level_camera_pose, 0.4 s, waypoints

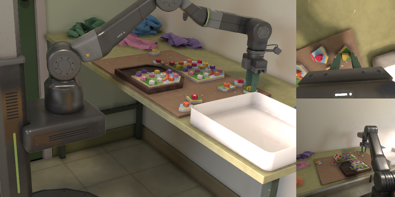R 425 593 1605, 0 100 0, 28 0 -96, 32. Base. Camera 632, 2 38 92, 100 -4 0
R606648651500600500528500404032 B500500500

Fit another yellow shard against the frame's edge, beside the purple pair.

R606648651500600500528500404012
